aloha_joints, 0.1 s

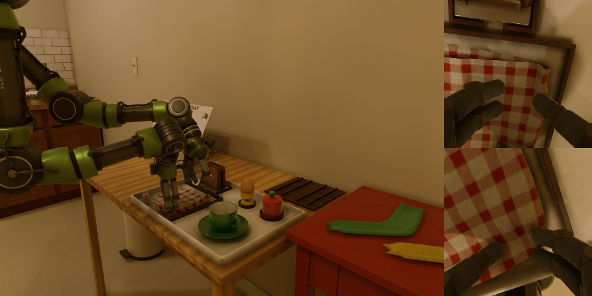R joints 15 -10 110 40 -95 100, 409 -233 797, 0 1 -100, -32 -95 -1, 28, tips 0 -23 145, 12 22 146, -12 22 146. L joints -41 33 60 31 -67 125, 523 -227 835, 1 0 -100, 1 -100 0, 27, tips 0 23 146, 12 -21 146, -12 -21 146. Torso joints 633. Base. Camera -29 -968 1201, 64 72 -27, 74 -67 -2
[-0.708, 0.569, 1.052, 0.549, -1.170, 2.187, 0.21, 0.000, 0.023, 0.146, 0.012, -0.021, 0.146, -0.012, -0.021, 0.146, 0.255, -0.180, 1.924, 0.704, -1.653, 1.737, 0.22, 0.000, -0.023, 0.145, 0.012, 0.022, 0.146, -0.012, 0.022, 0.146, 0.633, 0.000, 0.000, 0.000]

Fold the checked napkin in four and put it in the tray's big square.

[-0.681, 0.486, 1.297, 0.524, -1.315, 2.267, 0.21, 0.000, 0.024, 0.146, 0.012, -0.021, 0.146, -0.012, -0.021, 0.146, 0.258, -0.181, 2.011, 0.711, -1.720, 1.790, 0.22, 0.000, -0.023, 0.145, 0.012, 0.022, 0.147, -0.012, 0.023, 0.147, 0.633, 0.000, 0.000, 0.000]
